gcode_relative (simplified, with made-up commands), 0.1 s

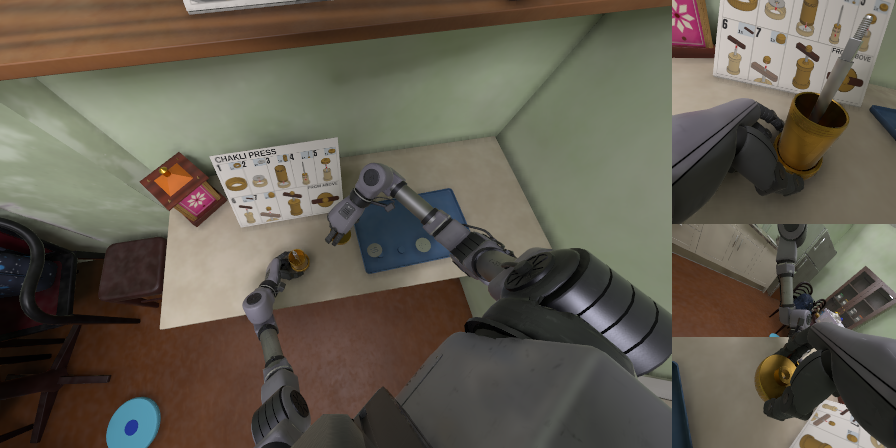R 377 -223 177, 10 16 -98, -11 98 15, 63, tips 15 8 124, 24 86 125, 5 85 125, -12 43 56, -28 40 51. L 441 -57 11, -22 -68 -70, -97 23 8, 42, tips 15 -8 125, 24 -85 126, 5 -45 63, -12 -43 56, -28 -40 51. Base. Camera 201 -38 913, 26 -25 -93, -68 -73 0

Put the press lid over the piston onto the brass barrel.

T1 G91 G1 X8.5 Y21.2 Z4.6 A-0.8 B0.2 C3.0 S48.2
T1 M100 (thumb) -1.2 -1.0 0.0
T1 M100 (index) 0.0 0.9 0.0
T2 G91 G1 X0.0 Y0.0 Z0.0 A0.0 B0.0 C0.0 S26.6
